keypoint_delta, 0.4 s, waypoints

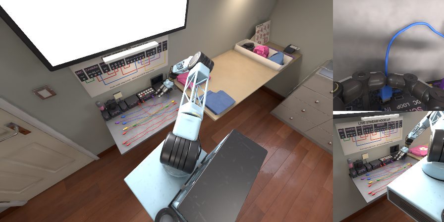R -9 966 936, -31 94 -13, -73 -33 -60, 0, tips 0 -15 157, 30 123 158, 0 6 160, -30 114 166. Base. Camera 994, 0 81 59, 100 0 0

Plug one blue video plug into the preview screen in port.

R497501503499501498499500498t500504498i500502498m500490494r500506495
